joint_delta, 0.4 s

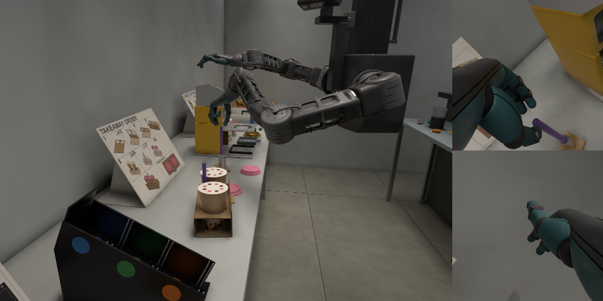R joints 105 72 -90 126 -153 60 -105, 599 -272 1174, 71 -3 -71, 70 -3 71, 0, tips 54 105 72, 21 103 125, 0 88 123, -14 103 122. L joints 69 1 -65 88 38 -88 48, 539 -142 966, -1 0 -100, -92 40 1, 27, tips 15 -25 124, 24 -67 126, 6 -67 125, -10 -40 66. Torso joints 271. Camera 515 1173 1246, 0 -96 -30, -100 0 0

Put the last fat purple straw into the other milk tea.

Rt501500501i500501500m500500500r501500500 L470506480499476528507490t500496500i500503500m500503499r500500500
